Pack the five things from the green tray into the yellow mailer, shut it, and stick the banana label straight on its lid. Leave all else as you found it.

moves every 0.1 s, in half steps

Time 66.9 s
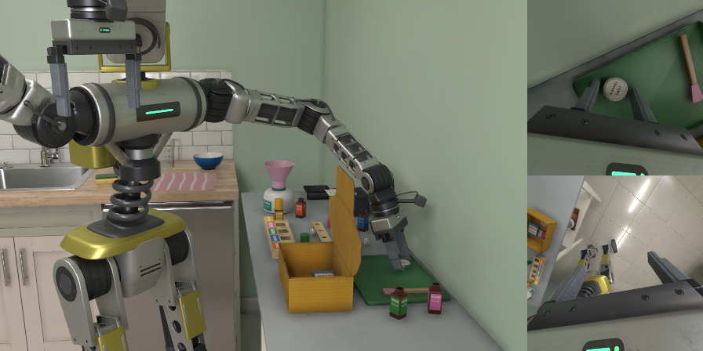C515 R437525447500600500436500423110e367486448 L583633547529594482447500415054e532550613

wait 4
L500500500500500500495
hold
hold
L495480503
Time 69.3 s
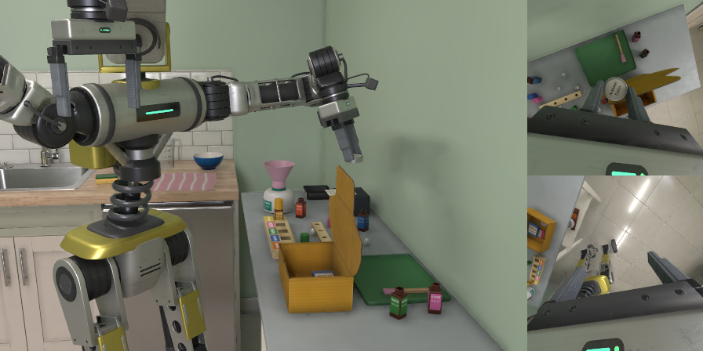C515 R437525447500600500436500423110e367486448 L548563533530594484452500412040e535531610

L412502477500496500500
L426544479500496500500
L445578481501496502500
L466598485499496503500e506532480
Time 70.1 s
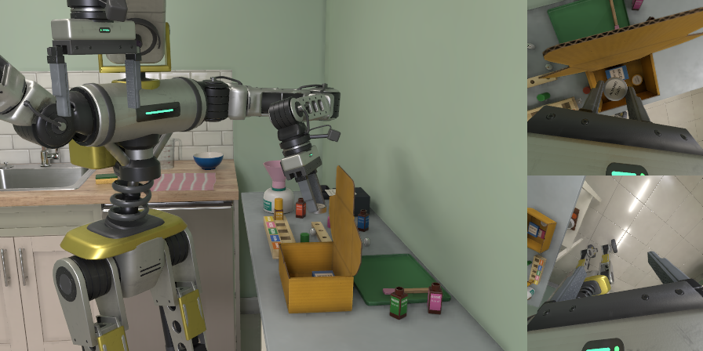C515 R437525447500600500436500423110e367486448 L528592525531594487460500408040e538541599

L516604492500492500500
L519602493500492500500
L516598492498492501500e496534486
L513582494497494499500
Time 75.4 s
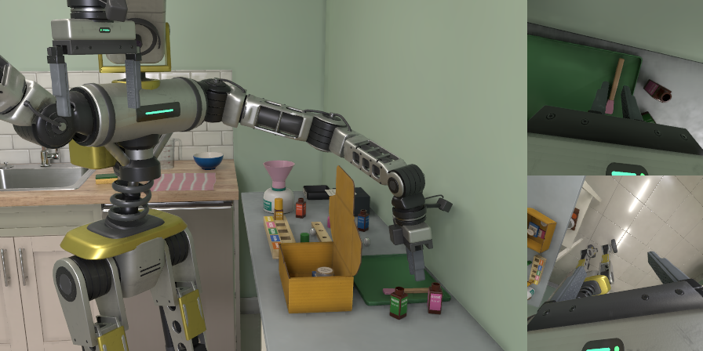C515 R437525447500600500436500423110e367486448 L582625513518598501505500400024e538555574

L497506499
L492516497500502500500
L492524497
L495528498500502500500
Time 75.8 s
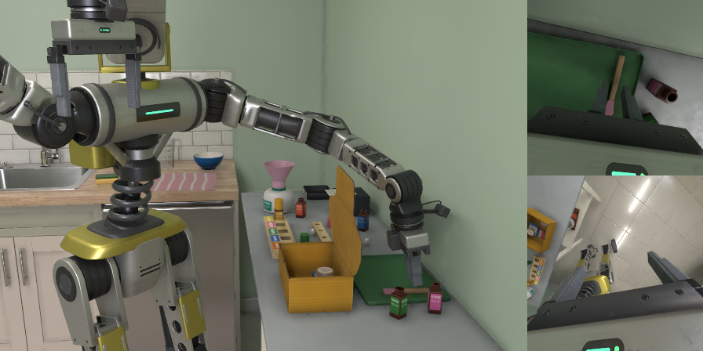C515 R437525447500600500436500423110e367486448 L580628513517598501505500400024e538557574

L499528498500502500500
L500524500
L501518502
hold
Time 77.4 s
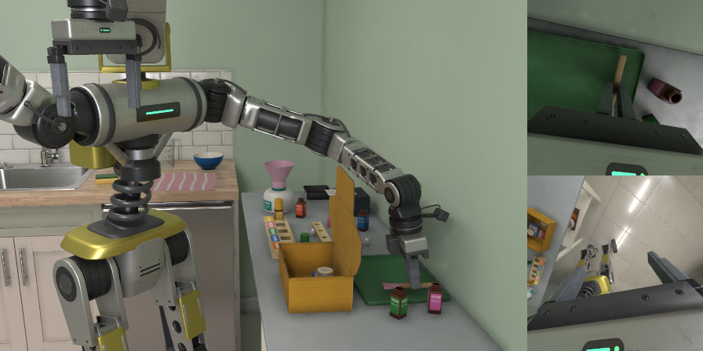C515 R437525447500600500436500423110e367486448 L580628512518598501504500400010e537557574

L497418497500512500500e513458518
L497404495500516500500
L495398494501520502500
L492394493501524502500
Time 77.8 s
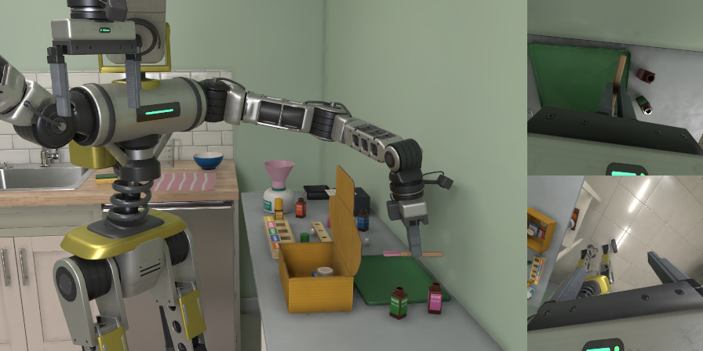C515 R437525447500600500436500423110e367486448 L579608511518598498492500400010e540548578

L490396492500528500500
L482398490500532500500
L474400488500534500500e504454500
L464402484503538501500
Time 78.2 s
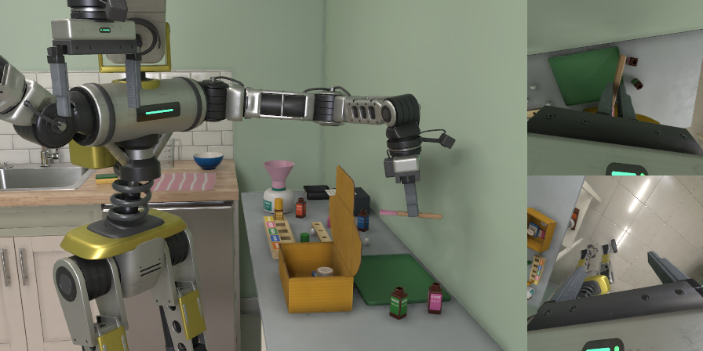C515 R437525447500600500436500423110e367486447 L575585509517598494468500405010e541539579

L453408484503542501500
L441416483500546500500
L433424483500550500500
L419438482501552502500
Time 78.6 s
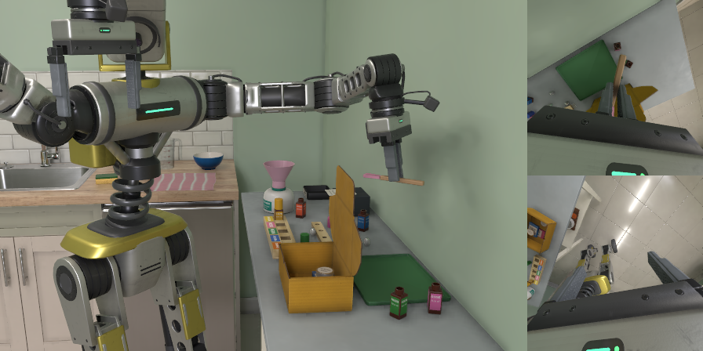C515 R437525447500600500436500423110e366486447 L563566506514598489438500422010e541532579

L408454483501552502500
L401478486500548500500e499492503
L396502490500544500500e500500504
L402530499501536502500e501510506
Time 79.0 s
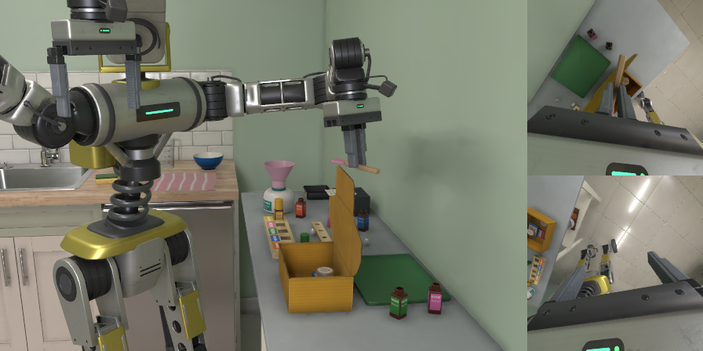C515 R437525447500600500436500423110e367486448 L542561503510598485414501450010e541530579

L411554503501530502500e502522508
L425574510501524502500
L439582515501520502500
L452590520499518503500
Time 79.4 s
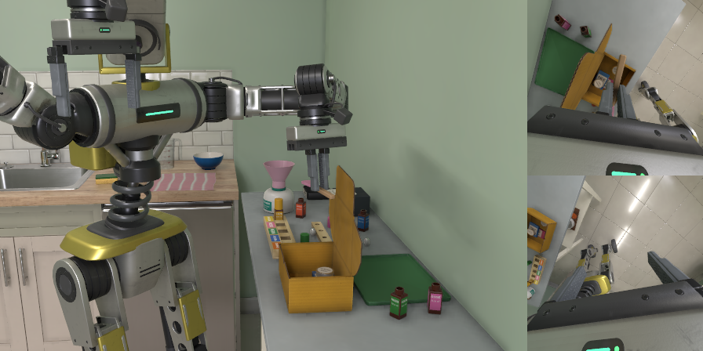C515 R437525447500600500436500423110e367487448 L525575505506599484405501467010e541536581

L464596523498518501500
L477598526500518500500
L487600528500516500500
L496600530500516500500
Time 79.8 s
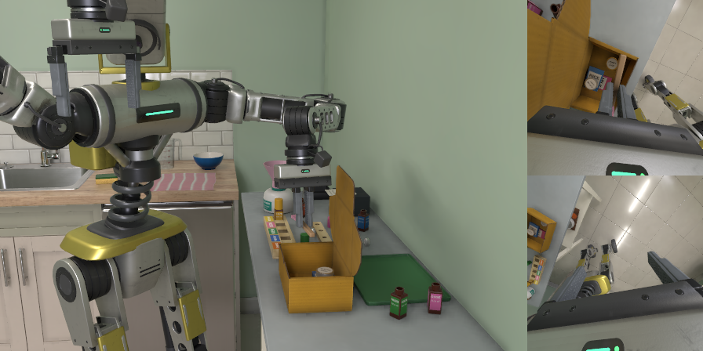C515 R437525447500600500436500423110e367487448 L519597510504598483402500480010e540547588

L502600532500516500500
L507598530500514500500e487530534
L510596526500512500500e488524527
L507580521500508500500
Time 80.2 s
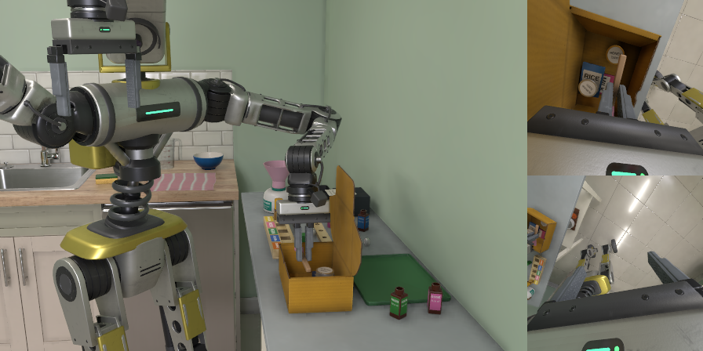C515 R437525447500600500436500423110e367486448 L520619517502598483400500491010e537554595

L504562514500506500500
L503544505
L501534502
L502518499
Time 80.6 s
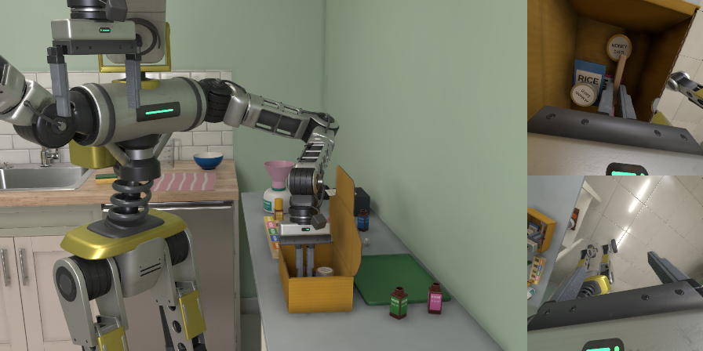C515 R437525447500600500436500423110e367486448 L521629519501598483400500494010e536558596

hold
L500500500
hold
L500500500500500500510
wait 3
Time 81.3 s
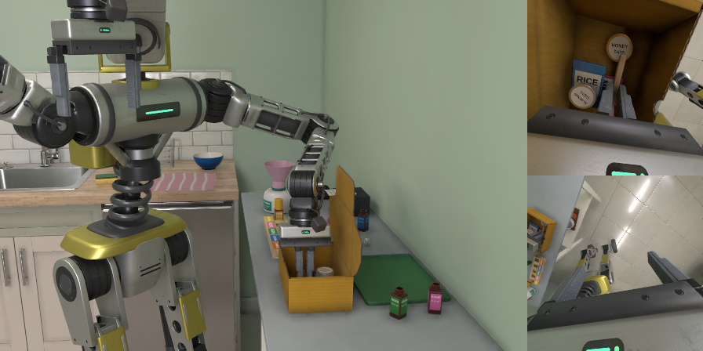C515 R437525447500600500436500423110e367486448 L521630518501598482400500494010e536558596

hold
hold
L500498500
L500484500
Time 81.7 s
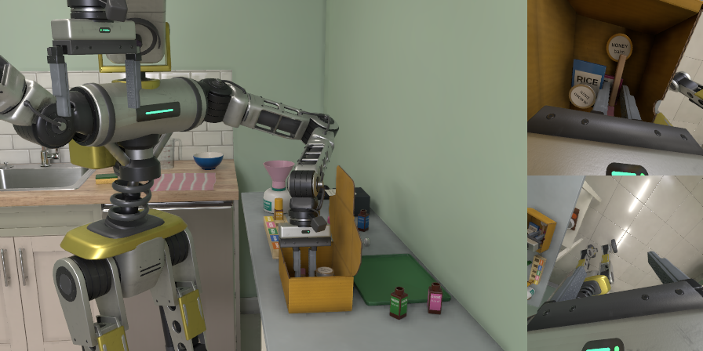C515 R437525447500600500436500423110e367486448 L521630518501598482400500494020e536558596

L500466500
L497448499
L490434498
L478424495
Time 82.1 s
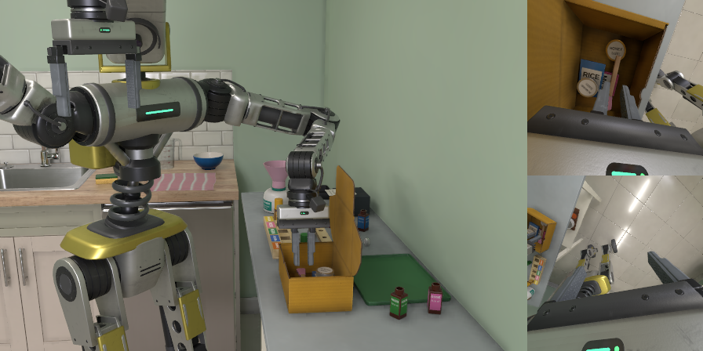C515 R437525447500600500436500423110e367486448 L519617518501598482400500494020e537554597

L465422492
L456428490e511472471
L452438491e510476469
L462454493
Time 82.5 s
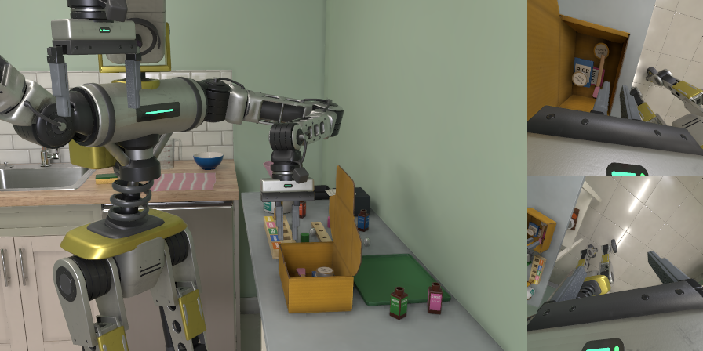C515 R437525447500600500436500423110e367486448 L510602516501598482400500494020e539549592

L476470496
L488486499
hold
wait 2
B499500503
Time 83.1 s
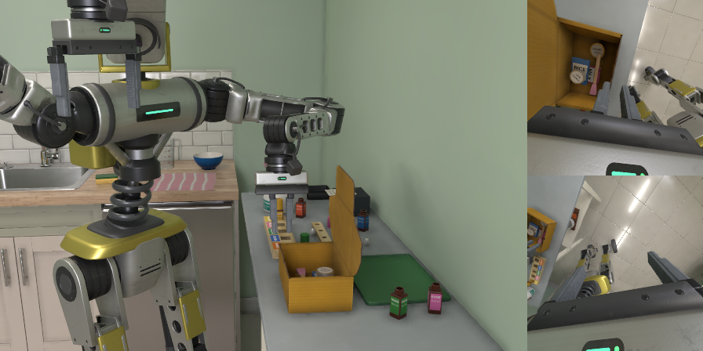C515 R437525447500600500436500423110e367486448 L508600516501598482400500494020e539548590

B498500513
B497500527
B496500540
R503500501 B495500551
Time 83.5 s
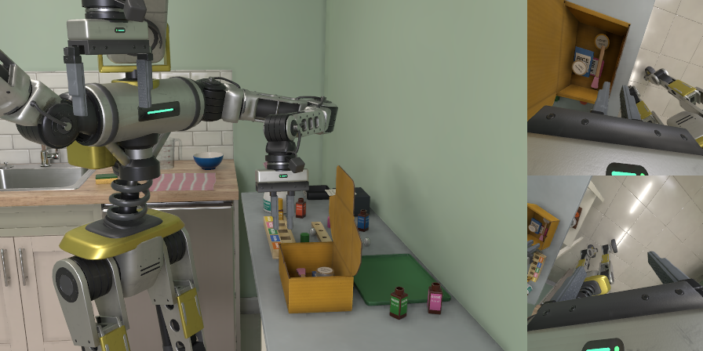C515 R443525449500600500442500418110e373486445 L509600523502598483401500487020e535548599

B493499561
L501500502 B492499568
B492500572
R501500502 B493500573
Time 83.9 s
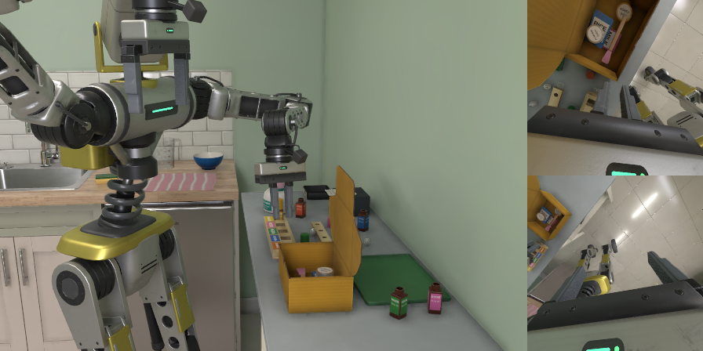C515 R457525456500600500457500410110e392486439 L509600540505598483405500470020e519548623

B493499572
B493499568
B493500561
B494500552
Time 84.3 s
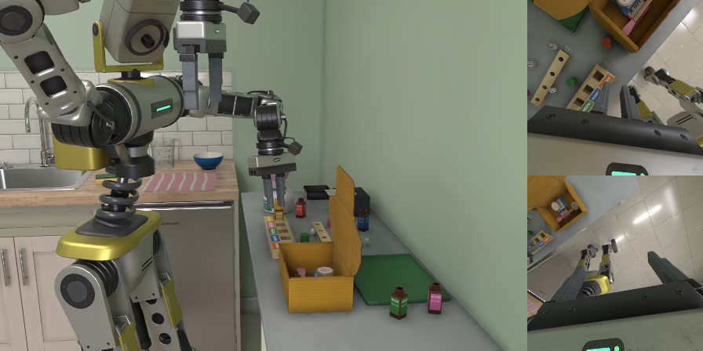C515 R473525467500600500477500403110e412486437 L506600561509598485413500450020e498548643

L500500500 B496500540
R499500498 L499500498 B497500528
B499500514
R498500496 L501500497
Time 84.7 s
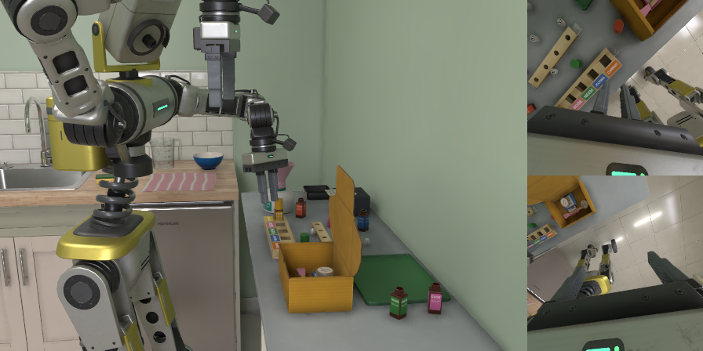C515 R481525475500600500489500401110e421486437 L502600572510598486420500441020e488548651

L501500497
hold
hold
hold
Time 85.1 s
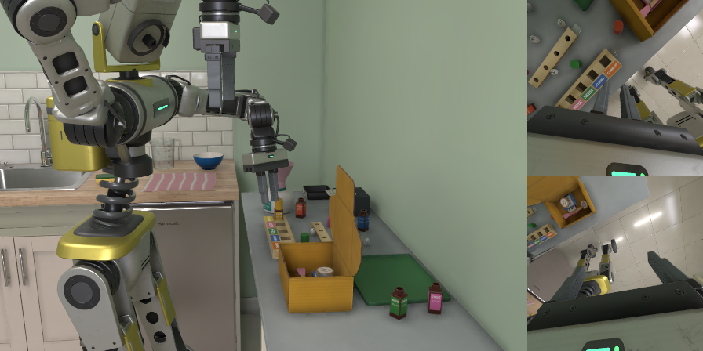C515 R480525474500600500489500401110e421486437 L502600571510598486419500441020e489548650

hold
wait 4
R508506503511504499460 L516490492500506500508
R516514506523508498460 L537480485500514500500
R528522507539512498460 L561470474503524501500
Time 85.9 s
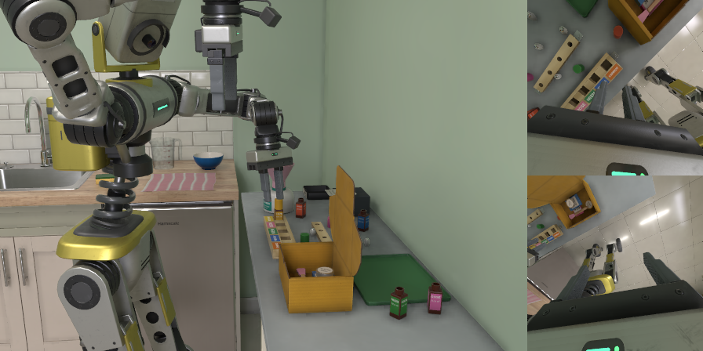C515 R482527475501600508486508401081e421489435 L506598570510598485417500445028e490547649

R535526510550518499460 L578462468503530501500
R540530510557526500460 L585456465503534501500
R543530511560530501487 L587456464503536501500
R543530511561532503500 L584462461502540499500
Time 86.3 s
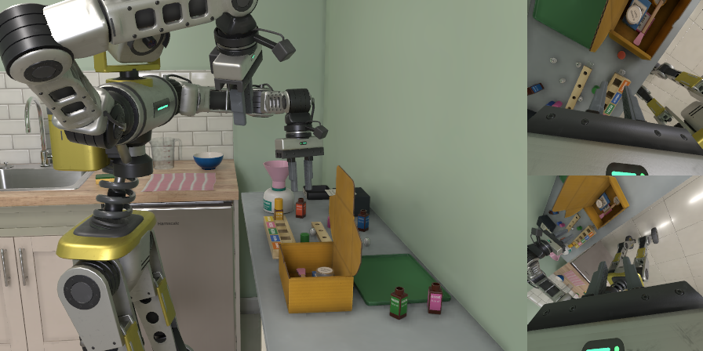C515 R490533478506588547469547417028e422502426 L524589562505599485406500467028e498543638

R544530509562534505500 L579472461502542499500
R545528506561536509500 L561488470502534499500
R546528503559538513500 L540498477502524499500
R546530503558542515500 L521504488
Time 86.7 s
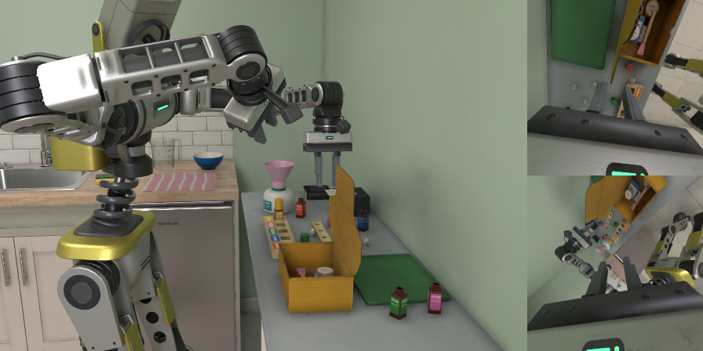C515 R500539479519559579447573457028e421519420 L538585555501599486400499492028e503541626

R546532503559544517500
R544534500558546522500
R543536498556546527500 L500500500500500500500
R543538498555548529500 L500500500
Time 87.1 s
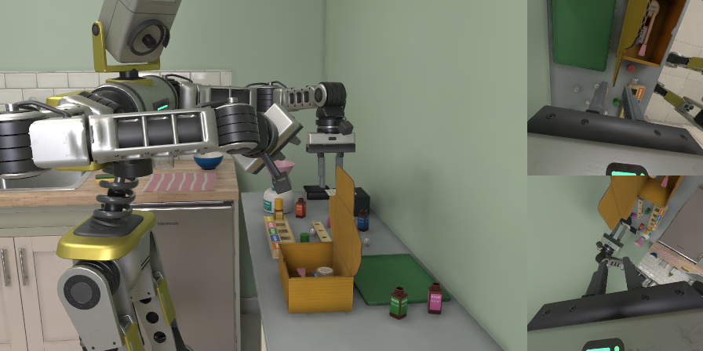C515 R510547479541526587429570512028e417533419 L538585555501599486400500493028e503541625

R542540496555550534500
R541540494556550536500
R539542493555550538500
R535544490553550544500
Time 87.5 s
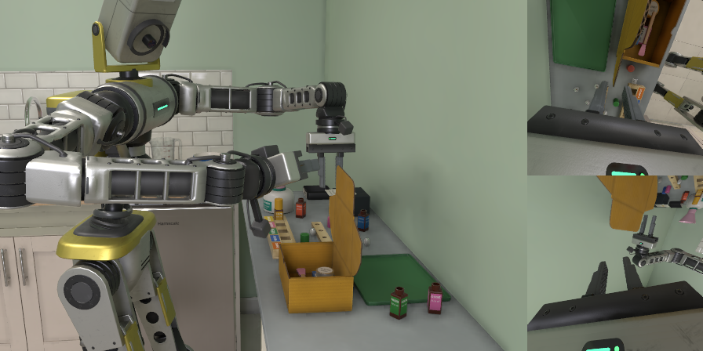C515 R518554478564508576428539557028e413543419 L538585555501599486400500493028e503541625

R532546488553548548500
R528546485553548548500
R526544484552548551500
R525542482551546554500
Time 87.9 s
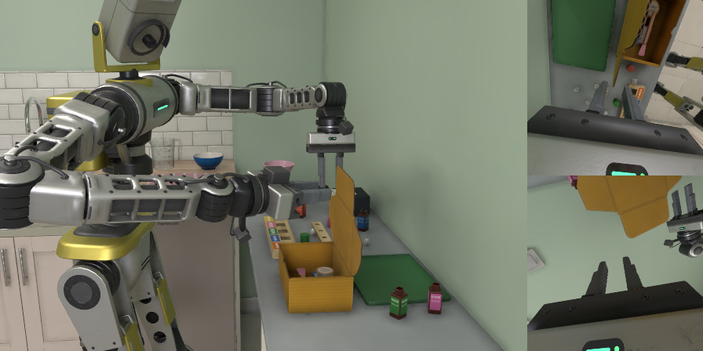C515 R525565475587511548455479587028e412549420 L538585555501599486400500493028e503541625

R524538480551546554500e521518502
R525536478552544555500e530522504
R526536479551542558500e540530506
R530536479550538561500e553538511
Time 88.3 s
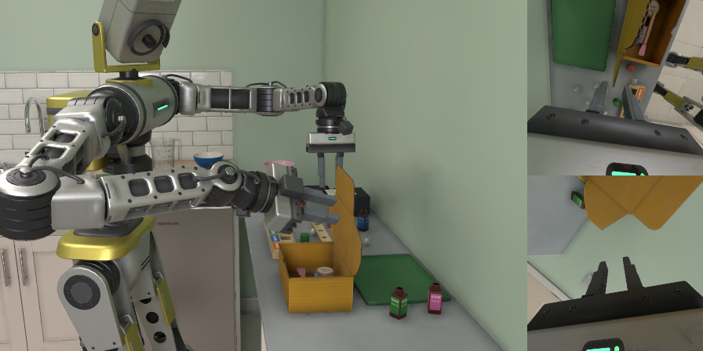C515 R531574471590534527502435576028e418554421 L538585555501599486400500493028e503541625

R532538488551532562500e565546516
R532536494547526564500e579544523
R532534498545522563500e587540530
R530530504543518564500
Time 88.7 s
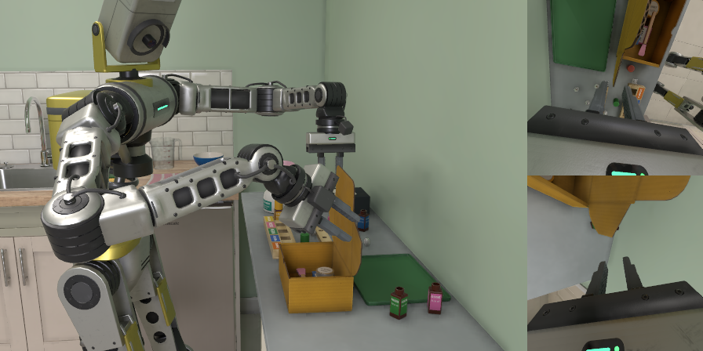C515 R538582469571564528550426545028e435564426 L538585555501599486400500493028e503541625

R528530509539514566500
R524526513536510565500
R518522516535510566500
R512520516533510566500
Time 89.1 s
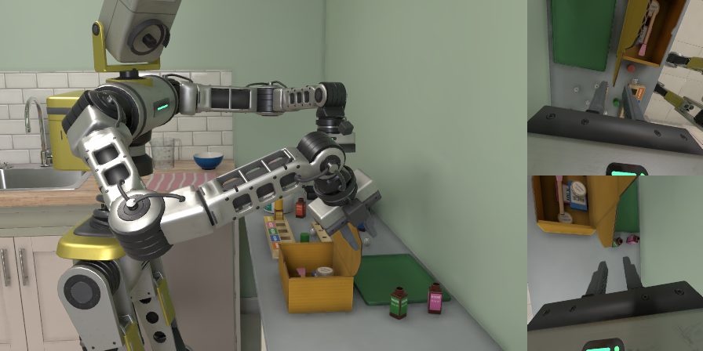C515 R544587472537581545584450520028e456565435 L538585555501599486400500493028e503541625

R508518516532508565500
R502518514527508558500
R496516511522508552500
R494510507515506537500
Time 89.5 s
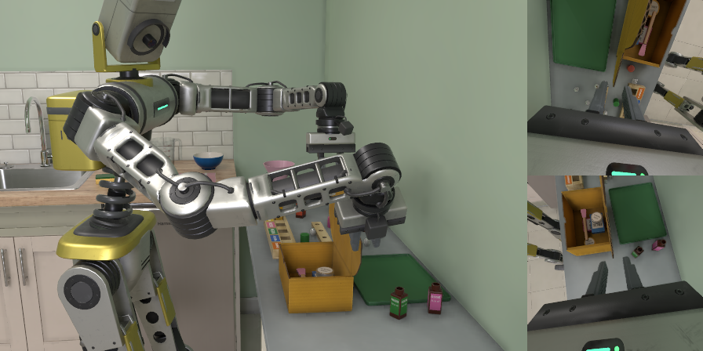C515 R544591476504579561599489508028e472561446 L538585555501599486400500493028e503541625

R495504504508504523500
R496502502503502512500
hold
hold
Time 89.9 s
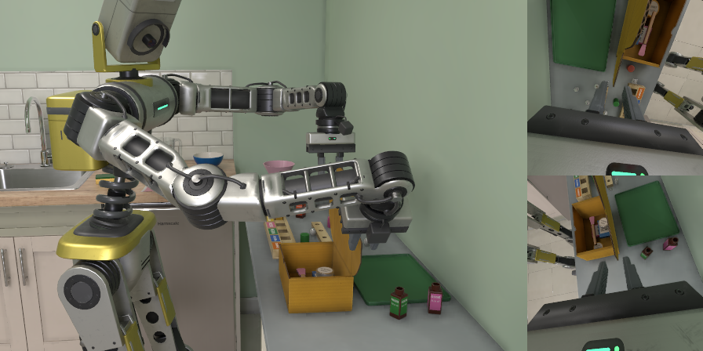C515 R543591476496577564600500507028e475559449 L538585555501599486400500493028e503541625

hold
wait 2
R503510507 L502512499
R505520515 L504526498
R503528521 L503534497
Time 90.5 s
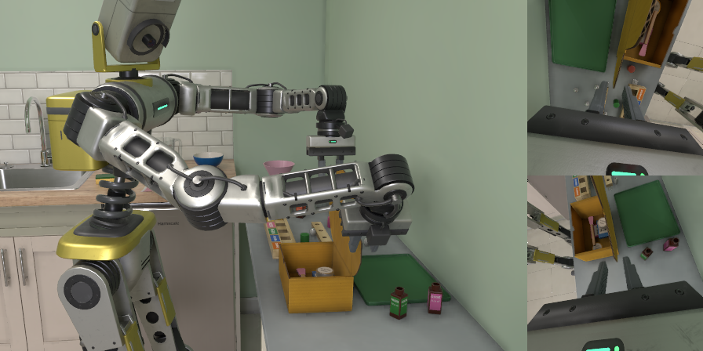C515 R544593478496577564600500506028e475561450 L539588554501599486400500493028e503542624

R499528522 L500536496e499512498
R498524521 L500532496e499510498
R499520516 L501524497e499510498
R500512509 L499514498e500502500
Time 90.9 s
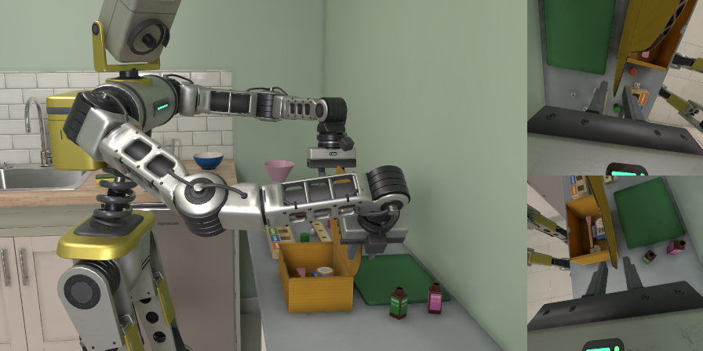C515 R544599482496577564600500506028e474564451 L539595554501599486400500493028e503545624

R500504504 L499506498
hold
hold
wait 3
L502498499
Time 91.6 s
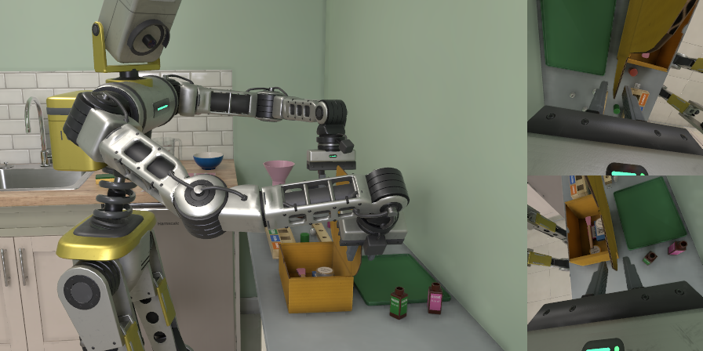C515 R544599483496577564600500506028e474564452 L539596553501599486400500493028e503544624

hold
L500500500
hold
hold
R500500500500500500472 L500500500500500500472
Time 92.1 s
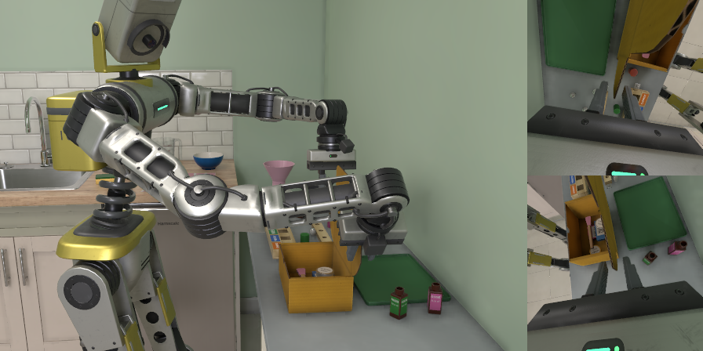C515 R544599483496577564600500506028e474564452 L539595553501599486400500493028e503544624

hold
hold
hold
hold
hold
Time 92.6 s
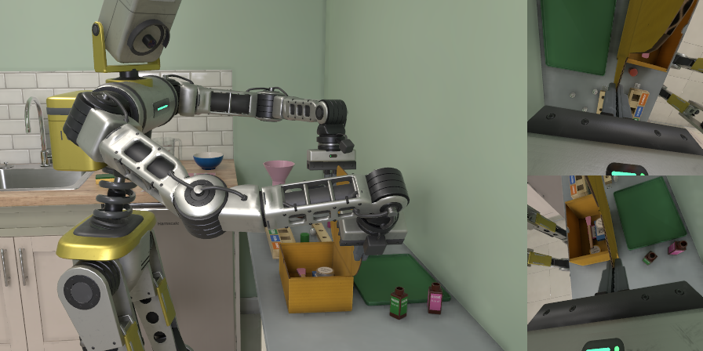C515 R544599483496577564600500506002e474564452 L539595553501599486400500493002e503544624

R496500500500508500500 L497500499500490500500
R491500500500518500500 L493500499500480500500
R487500500500530500500 L486500498500470500500
R483500501500538500500 L481500498500462500500
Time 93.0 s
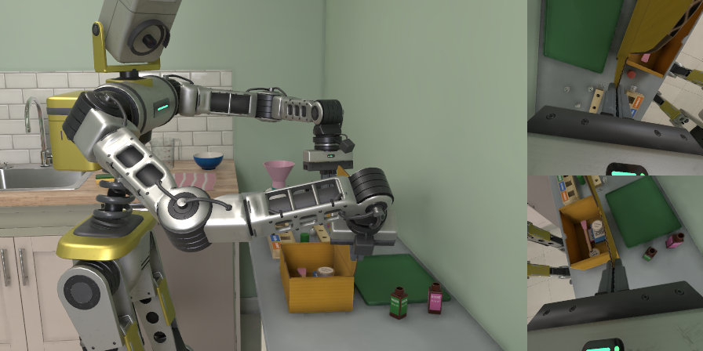C515 R542599483507577564599500489002e468568447 L537595553503599486403500476002e503545625

R479502503500542500500 L480500494500456500500
R479502503500546500500 L481500491500454500500
R478502506501546502500e439512464 L482500490500454500500
R480502509499546503500 L482500489500454500500
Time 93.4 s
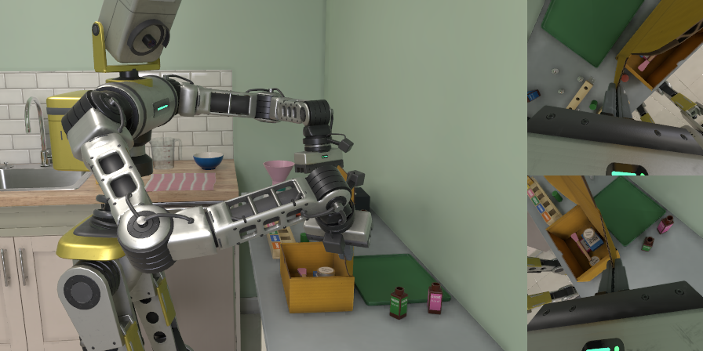C515 R537599484528576558590500457002e454573439 L533596551508599488416500445002e503545625

R481500511499546503500 L483500488498452501500
R481500511498546501500 L484500485498452501500
R484500514500546500500 L486500484500452500500
R485502516501546502500 L485498483500454500500
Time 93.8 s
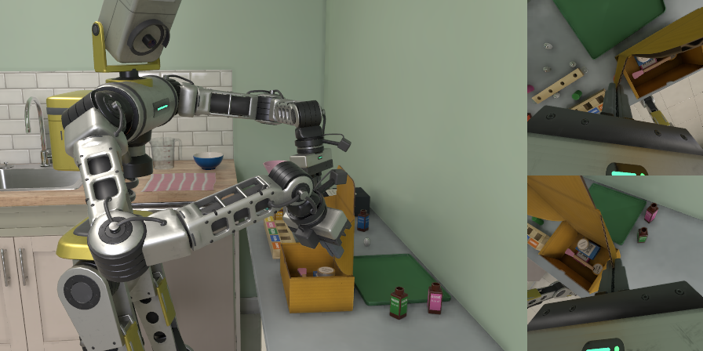C515 R533599487547576545569500428002e444575434 L529596548512599492441501419002e504546622

R485502516500546500500 L487500482500454500500
R485502516499546498500 L489500481499454498500e506496475
R486504517501546497500 L489502481498454496500
R489506518502544495500 L489502481498454492500
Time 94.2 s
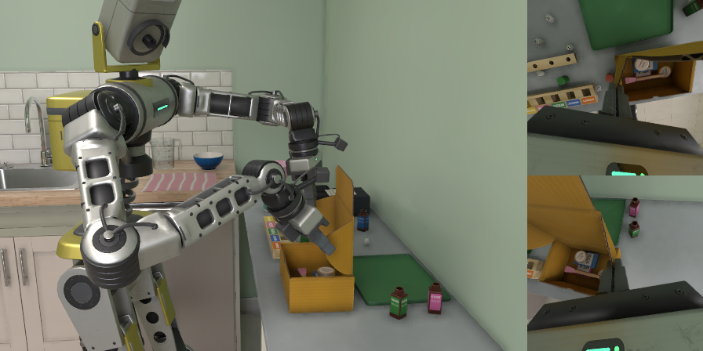C515 R530599491561575526541499409002e440578435 L527596544516599497472501404002e505546617

R489508518503544492500 L488504479498456490500
R488508517502542490500 L488506479496458486500
R488510517504538485500 L489508481497460484500
R489514514505534482500 L488510484497464479500
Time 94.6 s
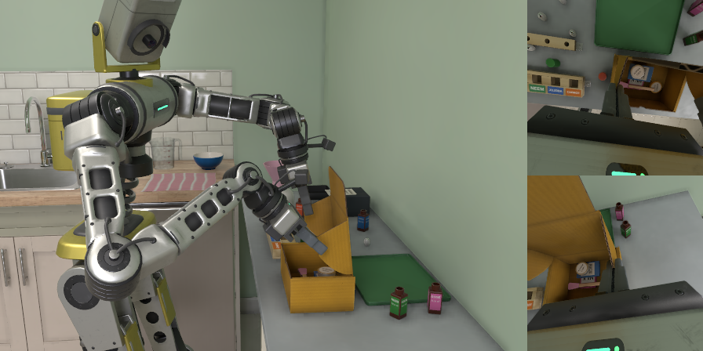C515 R527601495574567508511500401002e438587442 L524598539527596502502501400002e505548611

R489516509506526475500 L485514487496474473500
R487520506506518471500 L483518492497482469500
R487522500503510468500 L482520495500490467500e500506480
R488522497503504468500 L484522499502498466500
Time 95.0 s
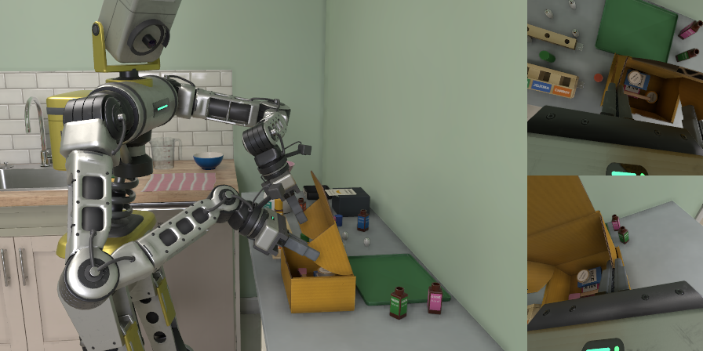C515 R525605496588547502500503400002e426594447 L521602538548587505513498401002e505550607

R491522495501498469500 L485522500503502468500
R493522494499496470500 L486522502504504470500
R493520494498496472500 L490520502503504472500
R493518494498496477500 L490518502504504476500
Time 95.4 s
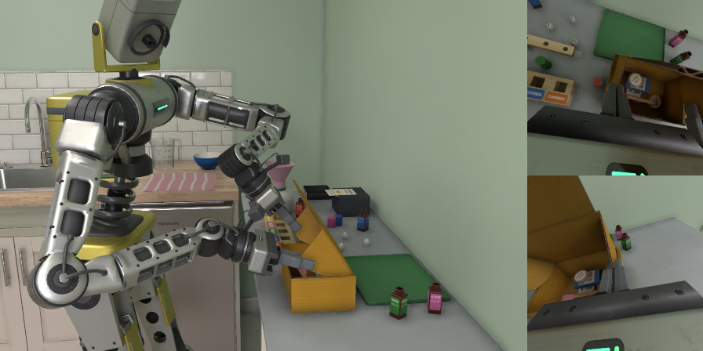C515 R523609495596529505504502400002e412596450 L518606538565576505510498401002e505553603

R496514495498498481500 L493514503502504481500
R498510496499498487500 L496510502502502486500
R499506498
hold
